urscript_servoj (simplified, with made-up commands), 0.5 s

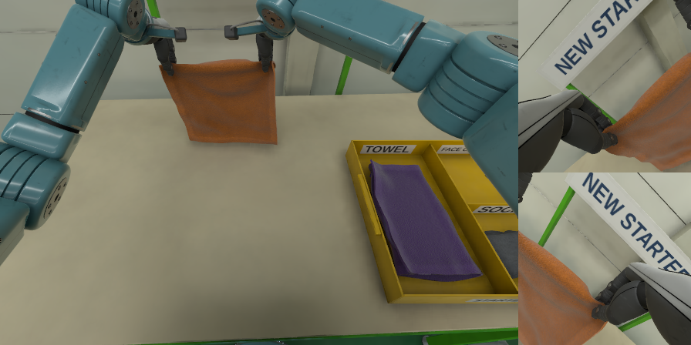R joints 95 11 -81 61 45 -66 56, 709 -68 253, 19 0 -98, 98 -2 19, 0, tips 15 34 126, 22 50 125, 4 49 126. L joints 72 11 -34 69 19 -78 27, 710 153 253, 19 0 -98, -98 0 -19, 1, tips 16 -35 125, 22 -52 126, 4 -51 125. Torso joints 307. Base. Head -5 52. Camera 143 -6 555, 62 -5 -79, -8 -100 0
right: servoj([1.6515, 0.1968, -1.4068, 1.0626, 0.7866, -1.1587, 0.9792])
right: rq_move(254)
right: set_thumb([0.015, 0.034, 0.126])
right: set_index([0.022, 0.050, 0.125])
right: set_middle([0.004, 0.049, 0.126])
left: servoj([1.2626, 0.1886, -0.5931, 1.2010, 0.3291, -1.3651, 0.4672])
left: rq_move(251)
left: set_thumb([0.016, -0.035, 0.125])
left: set_index([0.022, -0.052, 0.126])
left: set_middle([0.004, -0.051, 0.125])
set_torso([0.307])
set_base([0.000, 0.000, 0.0000])
set_head([-0.0849, 0.9054])

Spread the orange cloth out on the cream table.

right: servoj([1.6600, 0.1926, -1.4018, 1.0488, 0.7828, -1.1520, 0.9692])
right: rq_move(255)
right: set_thumb([0.017, 0.058, 0.118])
right: set_index([0.020, 0.039, 0.120])
right: set_middle([0.005, 0.042, 0.122])
left: servoj([1.2822, 0.1833, -0.5916, 1.1769, 0.3338, -1.3469, 0.4458])
left: rq_move(255)
left: set_thumb([0.017, -0.054, 0.118])
left: set_index([0.020, -0.037, 0.120])
left: set_middle([0.005, -0.046, 0.123])
set_head([-0.0827, 0.9059])
